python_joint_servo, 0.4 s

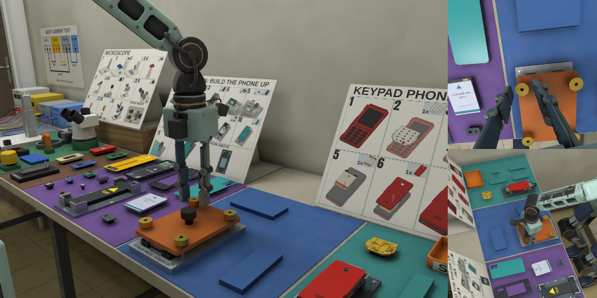R joints -48 50 -52 107 52 50 140, 500 77 65, 0 0 -100, 16 -99 0, 39. Torso joints 327. Base. Camera 11 -464 366, 71 65 -27, 67 -74 -3
arm.servo_j([-0.837, 0.878, -0.909, 1.870, 0.914, 0.878, 2.442])
arm.gripper.move(0.039)
torso.move(0.327)
base.move(0.000, 0.000, 0.000)

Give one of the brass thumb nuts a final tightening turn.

arm.servo_j([-0.721, 0.783, -0.840, 1.885, 0.783, 0.842, 1.969])
